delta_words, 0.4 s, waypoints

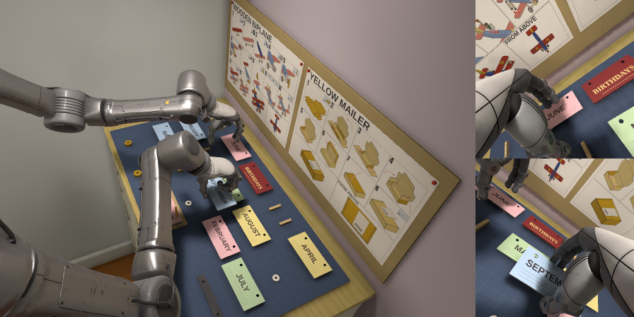R -2 783 665, 0 100 0, 89 0 45, 54, tips 13 15 134, 25 85 136, 7 85 136, -11 44 70. L 12 777 870, -3 100 -2, -90 -4 -44, 66, tips 12 -9 134, 26 -92 135, 7 -92 135, -11 -43 72. Base. Camera 868, 5 70 71, 100 -7 0

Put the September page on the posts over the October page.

R left 61 up 1 away 9 tipaway 0 close 3t500502500i500499500m500499500r500500500 L right 38 down 42 away 43 tipaway 1 tipright 2 open 1t500500500i500500500m500500500r500500499 B500500500
